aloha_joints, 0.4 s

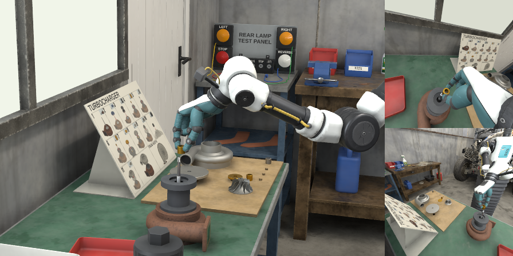R joints 40 -1 76 -27 -83 67, 639 -288 229, 31 15 -94, 43 -90 0, 6, tips 15 33 124, 16 62 125, 6 45 63, -10 43 56, -22 42 51. Torso joints 442. Base. Camera 1022 1155 655, -26 -93 -25, -96 27 2
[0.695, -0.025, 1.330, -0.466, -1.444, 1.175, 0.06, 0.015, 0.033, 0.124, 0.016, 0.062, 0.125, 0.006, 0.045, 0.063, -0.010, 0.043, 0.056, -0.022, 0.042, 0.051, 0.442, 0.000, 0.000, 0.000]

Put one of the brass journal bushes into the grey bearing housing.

[0.701, -0.030, 1.287, -0.474, -1.410, 1.194, 0.00, 0.016, 0.044, 0.121, 0.017, 0.051, 0.122, 0.006, 0.045, 0.062, -0.010, 0.043, 0.056, -0.021, 0.041, 0.051, 0.442, 0.000, 0.000, 0.000]
